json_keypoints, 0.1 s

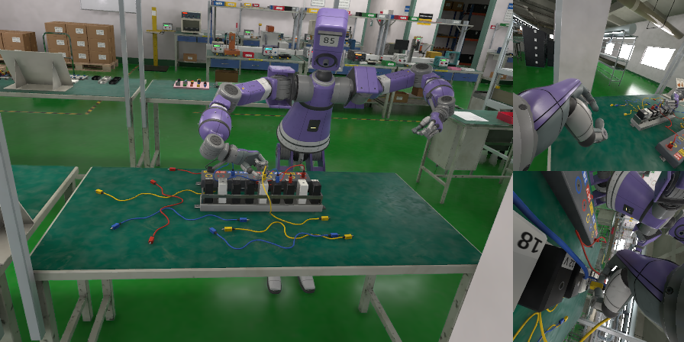R 544 -293 132, 51 72 -46, -81 58 1, 2, tips 18 34 107, 19 57 109, 7 46 63, -10 44 55. L 408 305 264, 4 -77 -64, -98 10 -18, 8, tips 18 -30 107, 18 -64 108, 6 -43 74, -10 -40 66. Base. Camera 1753 -503 692, -91 13 -40, 11 99 7
{"right": {"points": [482.3, -380.2, 187.2, 553.0, -299.9, 131.8, 534.9, -286.9, 132.0], "thumb": [18.0, 33.9, 106.6], "index": [18.8, 56.5, 108.6], "middle": [6.7, 45.7, 62.6], "ring": [-9.9, 44.0, 54.8]}, "left": {"points": [403.3, 397.7, 340.7, 394.3, 306.7, 261.7, 422.0, 303.9, 266.9], "thumb": [17.7, -30.3, 106.6], "index": [17.8, -63.8, 107.7], "middle": [6.0, -43.5, 74.4], "ring": [-10.0, -40.2, 65.9]}, "base": [0.0, 0.0, 0.000]}

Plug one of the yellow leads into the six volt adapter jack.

{"right": {"points": [482.2, -380.2, 184.1, 552.0, -299.2, 128.6, 535.8, -287.6, 128.8], "thumb": [18.8, 43.2, 102.3], "index": [20.7, 46.8, 103.2], "middle": [6.7, 45.7, 62.7], "ring": [-9.9, 43.7, 55.0]}, "left": {"points": [403.3, 397.7, 340.7, 394.2, 306.8, 261.7, 422.0, 303.9, 266.9], "thumb": [18.0, -29.4, 106.3], "index": [17.6, -64.4, 107.6], "middle": [6.0, -43.5, 75.2], "ring": [-10.0, -39.9, 66.4]}, "base": [0.2, -0.2, 0.000]}
